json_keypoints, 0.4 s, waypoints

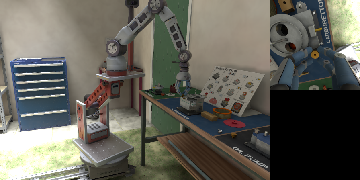R 689 222 112, 0 0 -100, -55 -83 0, 13, tips 19 -15 147, 18 15 147, -18 14 147, -18 -14 147. Base. Camera 1515 -885 473, -75 62 -25, 63 77 1
{"arm": {"points": [689.2, 221.6, 232.1, 698.5, 235.7, 112.1, 680.1, 208.1, 112.1], "thumb": [18.7, -14.6, 146.6], "index": [18.4, 14.6, 146.6], "middle": [-18.4, 14.2, 146.6], "ring": [-18.4, -14.4, 146.5]}, "base": [0.0, 0.0, 0.000]}

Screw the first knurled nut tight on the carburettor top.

{"arm": {"points": [689.6, 221.8, 234.1, 683.0, 237.2, 114.2, 696.0, 206.7, 114.1], "thumb": [18.7, -14.8, 147.1], "index": [18.4, 15.2, 147.0], "middle": [-18.4, 14.0, 146.7], "ring": [-18.4, -15.1, 147.0]}, "base": [-0.1, -0.2, 0.000]}
